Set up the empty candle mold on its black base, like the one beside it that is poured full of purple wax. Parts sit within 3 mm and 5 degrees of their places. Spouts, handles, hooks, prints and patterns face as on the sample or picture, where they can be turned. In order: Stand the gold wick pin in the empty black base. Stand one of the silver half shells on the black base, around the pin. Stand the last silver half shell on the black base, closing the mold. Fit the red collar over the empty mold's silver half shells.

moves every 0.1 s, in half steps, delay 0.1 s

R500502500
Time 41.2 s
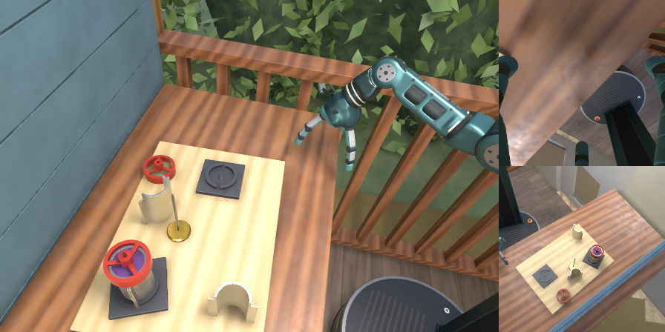C549 R562660409499600501600501491148t500416653i573542653m427542653e627608361

R494492494500498503500t500506500i495497500m505497500
R484478484499496507500t500512500i490494500m510494500
R472460472499494513500t500511500i490494500m510494500
R460444460499490518500t500509500i491495500m509495500
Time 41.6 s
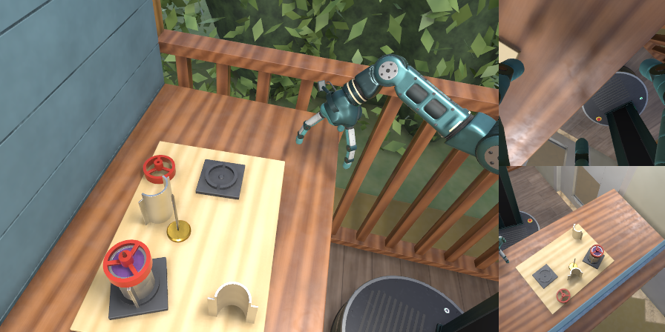C549 R560656407496600500600504493134t500425653i565538653m435538653e627608360

R455434455499488521500t500506500i491495500m509495500
R452428449497488523500t500505500i491495500m509495500
R448424448497486523500t500505500i491495500m509495500
R448424448499486524500t500507500i491495500m509495500
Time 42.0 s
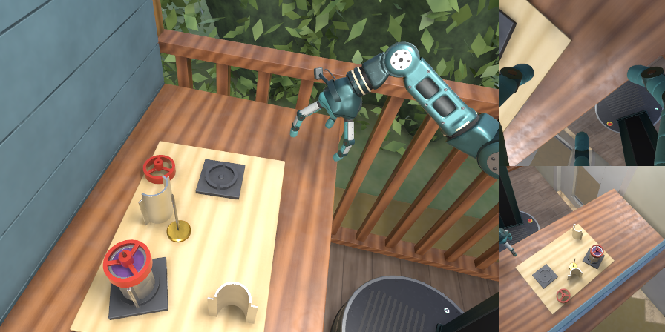C549 R549641397480598498598520501112t500433653i554531653m446531653e626609358

R448424451499488524500t500508500i491495500m509495500
R449424449496488524500t500508500i490494500m510494500
R449426449496486524500t500508500i490494500m510494500
R450430453497488523500t500508500i490494500m510494500
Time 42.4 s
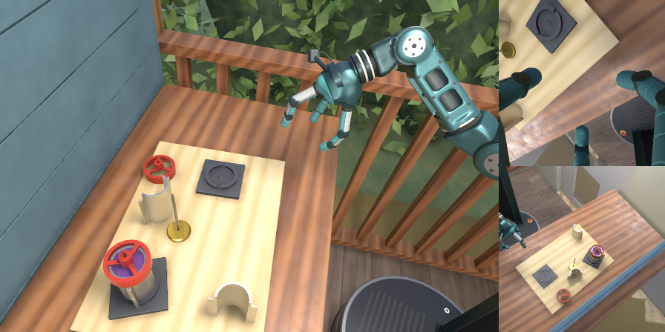C549 R538624386463593494592537510089t500443653i543525653m457525653e623608357

R458442460499490518500t500508500i489494500m511494500
R467454468499492516500t500509500i489494500m511494500
R480472480499494510500t500512500i489494500m511494500
R492488492t500512500i489493500m511493500
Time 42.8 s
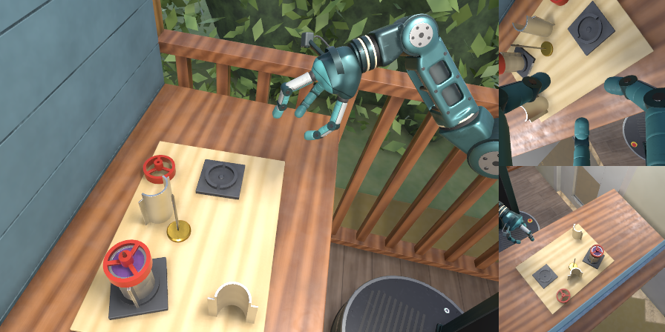C549 R529612377452587491586549516062t500453653i531518653m469518653e619607357

Rt500513499i489494499m511494499
Rt500513499i494497499m506497499
Rt500513500i496498500m504498500
Rt500506500i499499500m501499500
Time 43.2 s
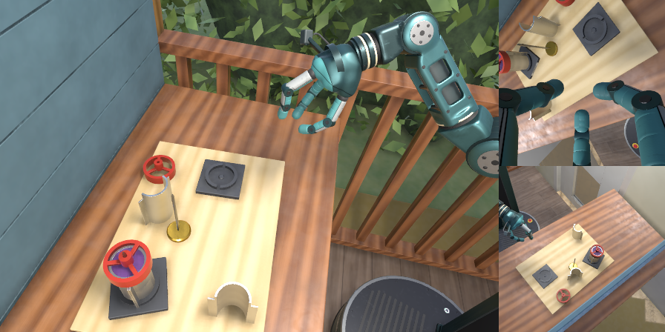C549 R528611377451587490585550517035t500470652i520512652m480512652e618606357

Rt500506497i488493495m512493495
R500506500t500502500i499499500m501499500
Rt500505499i494497498m506497498
Rt500513495i487492492m513492492
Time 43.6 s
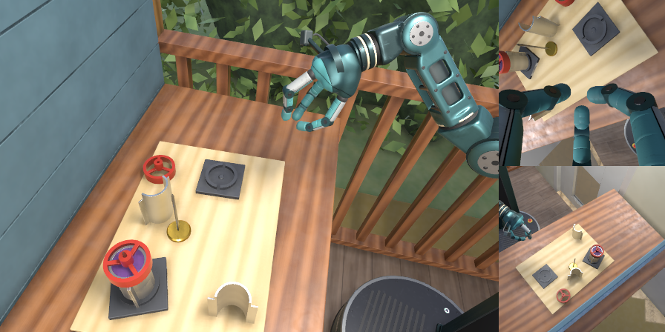C549 R528611377451587490585550517022t500477651i515509651m485509651e618606357

Rt500501501i504502501m496502501
hold
B501500501
B510500506
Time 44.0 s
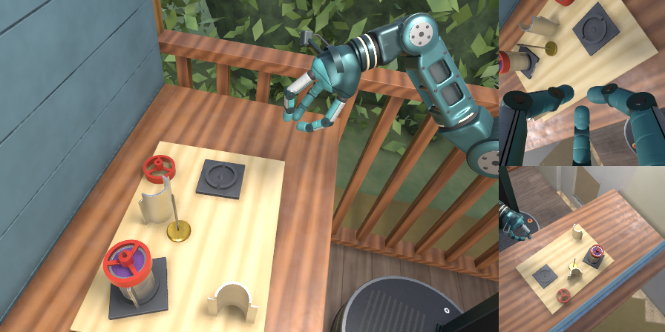C549 R528611377451587490585550517022t500480652i516509651m484509651e618606357

R499502501 B524500514
R493504504500500500500 B539501523
R486510506 B550501529
R487510504 B556502531
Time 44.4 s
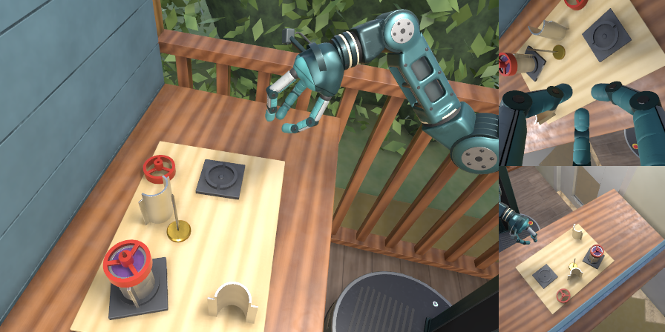C549 R517610375451586488584550521026t500479652i518511652m481511652e609606359

B555502531
B549501528
B537501520
B522500513
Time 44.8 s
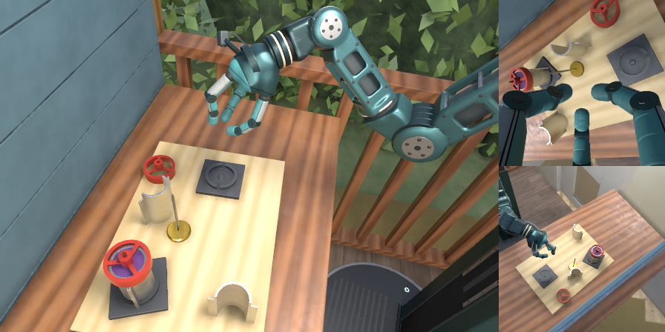C549 R491612373453587483582549528026t500479653i519511652m481511652e586606364

hold
hold
R508498500
hold
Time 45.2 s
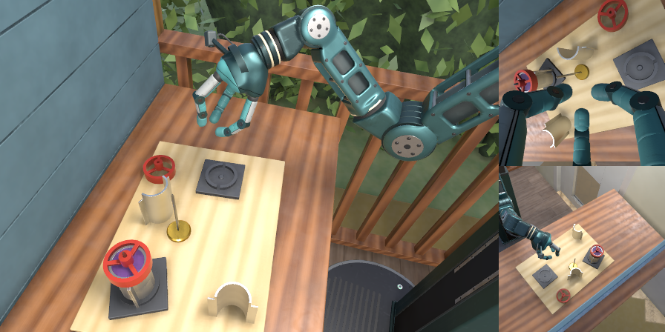C549 R488611372453587483582550530026t500479653i519511652m481511652e580606365

hold
hold
hold
hold
